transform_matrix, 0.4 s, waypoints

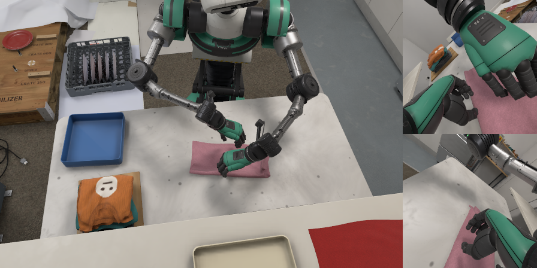R 520 68 55, 1 0 -100, -9 100 0, 30, tips 15 25 124, 21 69 125, 4 69 125, -12 70 122, -27 72 109. L 643 77 54, 0 1 -100, -9 100 1, 29, tips 15 -25 124, 21 -69 125, 4 -69 125, -13 -70 122, -28 -71 109. Base. Camera 1162 2 1093, -53 -4 -85, -11 99 2
right matrix: -0.996 -0.089 0.010 0.520 -0.089 0.996 0.001 0.068 -0.010 0.000 -1.000 0.055; gripper: 0.030; thumb: 0.015 0.025 0.124; index: 0.021 0.069 0.125; middle: 0.004 0.069 0.125; ring: -0.012 0.070 0.122; little: -0.027 0.072 0.109
left matrix: -0.996 -0.088 -0.002 0.643 -0.088 0.996 0.009 0.077 0.001 0.009 -1.000 0.054; gripper: 0.029; thumb: 0.015 -0.025 0.124; index: 0.021 -0.069 0.125; middle: 0.004 -0.069 0.125; ring: -0.013 -0.070 0.122; little: -0.028 -0.071 0.109
base: 0.000 0.000 0.000

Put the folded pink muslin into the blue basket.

right matrix: -0.999 -0.051 0.006 0.523 -0.051 0.999 0.000 0.078 -0.006 0.000 -1.000 0.019; gripper: 0.052; thumb: 0.015 0.013 0.124; index: 0.021 0.081 0.125; middle: 0.004 0.081 0.125; ring: -0.012 0.080 0.122; little: -0.027 0.082 0.110
left matrix: -0.999 -0.043 0.000 0.646 -0.043 0.999 0.007 0.080 0.000 0.007 -1.000 0.019; gripper: 0.052; thumb: 0.015 -0.013 0.124; index: 0.021 -0.080 0.125; middle: 0.004 -0.080 0.125; ring: -0.013 -0.080 0.122; little: -0.028 -0.083 0.109
